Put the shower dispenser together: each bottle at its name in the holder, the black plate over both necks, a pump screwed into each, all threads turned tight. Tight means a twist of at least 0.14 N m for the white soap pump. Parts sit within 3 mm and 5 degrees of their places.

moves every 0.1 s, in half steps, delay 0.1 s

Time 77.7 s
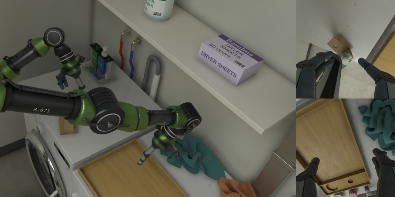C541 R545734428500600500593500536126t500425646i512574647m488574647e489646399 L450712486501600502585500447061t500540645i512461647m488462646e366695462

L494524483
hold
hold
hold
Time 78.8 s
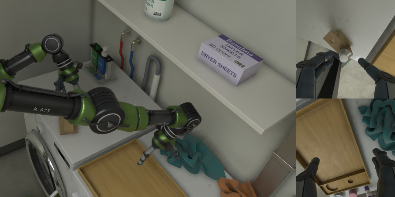C541 R545734428500600500593500536126t500425646i512574647m488574647e489646399 L449716483501600501585500447061t500540645i512461647m488462646e361694460

hold
hold
L494496496500508500500
L493496494500516500500
L490494492500528500500
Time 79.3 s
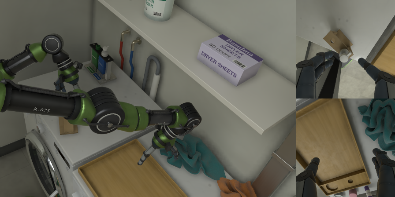C541 R545734428500600500593500536126t500425646i512574647m488574647e489646399 L449716483501600501584500446061t500540645i512461647m488462646e361694460

L487498491500532500500
L488518492500528500500
L490542493500518500500t500497500i500503500m500503500
L496560495t500496500
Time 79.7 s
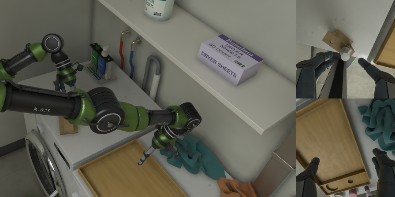C541 R545734428500600500593500536126t500425646i512574647m488574647e489646399 L447717482501600501574500432061t500540645i512462647m488462646e361694460

L497566497t500497500i500503500m500503500
L497558499t500495500i500505500m500505500
L497544499t500495500i500505500m500505500
L499524498i500505500m500505500
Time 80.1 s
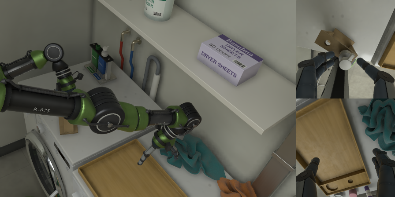C541 R545734428500600500593500536126t500425646i512574647m488574647e489646399 L447728482500600501572500431053t500535645i512466647m488466646e358693458

Lt500495500i500505500m500505500
Lt500495500i500506500m500505500
Li500506500m500505500
Lt500496500i500506500m500505500
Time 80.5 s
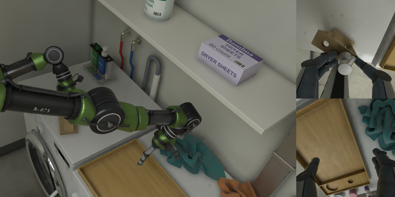C541 R545734428500600500593500536126t500425646i512574647m488574647e489646399 L447730482501600501572500431041t500529645i512472647m488471647e357693458

Lt500496500i500506500m500505500
Lt500496500i500506500m500505500
Lt500496500i500506500m500505500
Lt500496500i500502500m500505500
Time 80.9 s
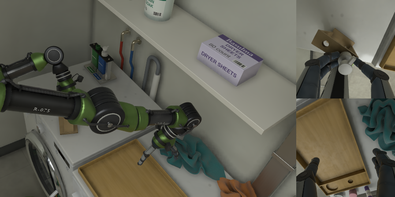C541 R545734428500600500593500536126t500425646i512574647m488574647e489646399 L447730481501600501572500431031t500525645i512478647m488477646e357693458

Lt500501500i500500499m500505500
Lt500497499i500504498m500502499
Lt500491497i500509497m500506498
Lt500485495i500512497m500508497
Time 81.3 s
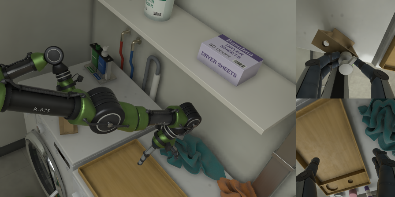C541 R545734428500600500593500536126t500425646i512574647m488574647e489646399 L447730481501600501572500431029t500525645i512479646m488479647e357693458

L498496501t500488497i500509498m500507498
L498482501
L496464502t500490497i500510497m500508497
L496438502
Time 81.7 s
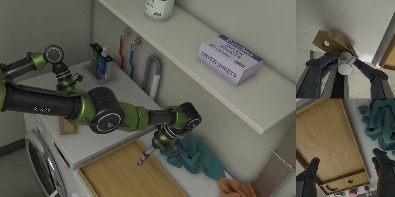C541 R545734428500600500593500536126t500425646i512574647m488574647e489646399 L447729482501600501572500431027t500523645i512479647m488479646e357693458

L496414502498500501500t500489497i500511497
L497392499
L497382497500500500500t500488496m500509497
L496388495502500499500t500486495i500512496m500510497
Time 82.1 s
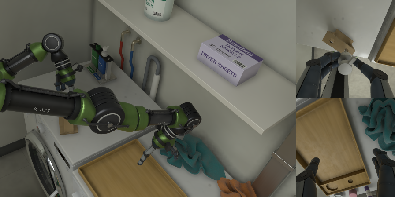C541 R545734428500600500593500536126t500425646i512574647m488574647e489646399 L447714482501600500572499431027t500523645i512479647m488479646e361694460

L494402496503500497500i500513496
L495426502503498497500
L499448513502492495500m500511497
L510470537500484496500
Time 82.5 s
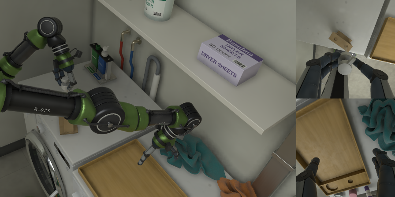C541 R545734428500600500593500536126t500425646i512574647m488574647e489646399 L446698482503600502573499431027t500523645i512479647m488479646e369695464

L520484563499474494500
L526492598498462490500
L526496622500454489500
L517494639501448488500
